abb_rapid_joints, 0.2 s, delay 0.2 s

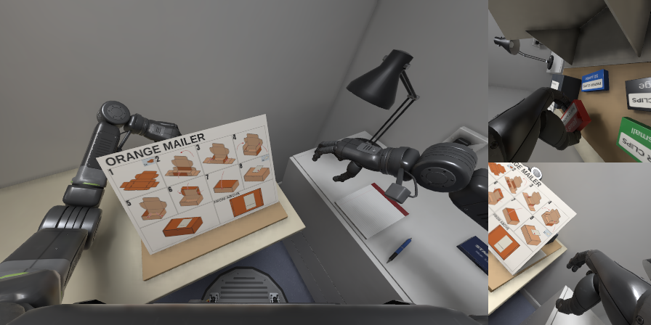R joints -2 72 4 133 76 -47 1, 381 -239 1054, 26 22 -94, 72 60 34, 64, tips 15 7 124, 23 86 125, 6 87 126, -10 41 66, -21 39 60. L joints 42 33 -15 79 77 -89 -93, 550 259 971, 45 -8 -89, 15 99 -1, 45, tips 15 -18 124, 24 -78 125, 6 -78 125, -10 -42 56, -22 -41 51. Torso joints 357. Base. Camera 72 0 1445, 64 0 -77, 0 -100 0
T_ROB_R: MoveAbsJ [-1.9,71.7,4.0,133.4,76.5,-46.7,1.5], vmax, fine, tool0;
T_ROB_R: g_MoveTo 64.3;
T_ROB_R: Set_thumb [15.0,7.2,124.3];
T_ROB_R: Set_index [23.3,85.9,125.2];
T_ROB_R: Set_middle [6.3,87.0,125.7];
T_ROB_R: Set_ring [-9.8,40.6,66.1];
T_ROB_R: Set_little [-20.9,39.0,59.6];
T_ROB_L: MoveAbsJ [41.7,33.0,-14.7,79.1,76.6,-88.6,-93.2], vmax, fine, tool0;
T_ROB_L: g_MoveTo 44.8;
T_ROB_L: Set_thumb [15.2,-17.9,124.2];
T_ROB_L: Set_index [23.6,-77.7,125.0];
T_ROB_L: Set_middle [6.3,-77.7,124.9];
T_ROB_L: Set_ring [-9.7,-42.1,56.5];
T_ROB_L: Set_little [-21.6,-40.7,51.1];
Set_torso [357.0];
Set_base [0.0,0.0,0.0];

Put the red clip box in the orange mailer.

T_ROB_R: MoveAbsJ [-2.0,71.7,4.0,133.4,76.4,-46.6,1.4], vmax, fine, tool0;
T_ROB_R: g_MoveTo 64.5;
T_ROB_R: Set_thumb [15.0,6.9,124.3];
T_ROB_R: Set_index [23.3,86.0,125.2];
T_ROB_R: Set_middle [6.3,87.1,125.7];
T_ROB_R: Set_ring [-9.8,40.6,65.3];
T_ROB_R: Set_little [-20.7,39.0,59.6];
T_ROB_L: MoveAbsJ [31.1,35.7,-4.3,89.9,76.7,-82.5,-80.9], vmax, fine, tool0;
T_ROB_L: g_MoveTo 30.1;
T_ROB_L: Set_thumb [16.3,-31.0,122.2];
T_ROB_L: Set_index [23.1,-71.3,124.3];
T_ROB_L: Set_middle [6.0,-69.8,123.2];
T_ROB_L: Set_ring [-10.2,-42.6,56.1];
T_ROB_L: Set_little [-21.2,-40.7,51.0];
Set_base [0.0,0.1,0.0];
